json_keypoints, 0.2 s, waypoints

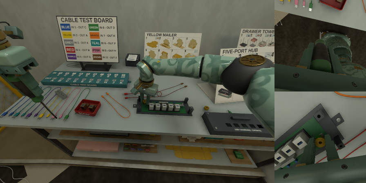R 562 -19 42, 0 0 -100, 41 91 0, 21. L 382 322 264, 0 0 -100, -2 -100 0, 29. Base. Camera 175 4 466, 74 3 -68, 5 -100 0
{"right": {"points": [561.5, -19.2, 161.8, 553.5, -38.1, 41.7, 570.4, -0.4, 41.8]}, "left": {"points": [382.4, 321.9, 383.9, 382.0, 297.7, 263.9, 382.9, 346.4, 263.9]}, "base": [0.0, 0.0, 0.000]}

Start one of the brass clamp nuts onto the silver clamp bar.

{"right": {"points": [561.2, -19.0, 161.2, 553.7, -25.5, 41.2, 569.2, -12.9, 41.2]}, "left": {"points": [382.1, 321.8, 384.3, 381.8, 302.5, 264.3, 382.6, 341.5, 264.3]}}
